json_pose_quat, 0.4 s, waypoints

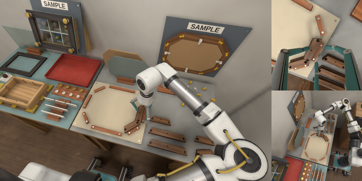R 497 -210 895, 0 0 -100, -6 -100 0, 70, tips 0 -36 199, 36 20 200, -41 22 200. Base. Camera 186 -238 1583, 53 13 -84, 25 -97 1
{"arm": {"position": [0.497, -0.210, 0.895], "rotation": [0.001, 1.000, -0.028, 0.001], "gripper": 0.070, "thumb": [0.000, -0.036, 0.199], "index": [0.036, 0.020, 0.200], "middle": [-0.041, 0.022, 0.200]}, "base": [0.000, 0.000, 0.000]}

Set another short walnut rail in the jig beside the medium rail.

{"arm": {"position": [0.545, -0.311, 0.911], "rotation": [-0.001, 0.954, -0.301, 0.000], "gripper": 0.058, "index": [0.031, 0.018, 0.200], "middle": [-0.031, 0.017, 0.200]}}
